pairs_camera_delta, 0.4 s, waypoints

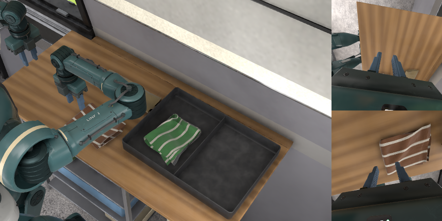R -313 -28 1579, 5 66 75, 79 43 -44, 47. L -482 -181 1609, 1 63 78, 67 -58 46, 30. Base. Camera 1290, 0 -63 -78

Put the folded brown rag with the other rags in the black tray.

R: position x=+9 y=+45 z=+51 | L: position x=+0 y=+0 z=+0 rotation rx=+0.0 ry=+0.1 rz=+0.2 | base forward=+0 left=+0 turn_left=+0.0
